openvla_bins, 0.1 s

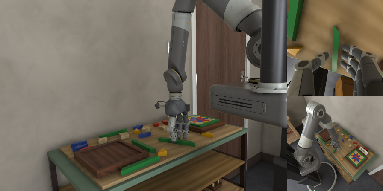R 153 188 987, 4 99 14, 50 -14 85, 38, tips 0 -32 176, 30 30 179, 0 30 179, -30 30 179. Base. Camera 1182, -5 -99 -14

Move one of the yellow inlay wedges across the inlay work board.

128 115 133 128 128 128 65 128 128 128 128 128 128 128 128 128 128 128 128 128 128 128
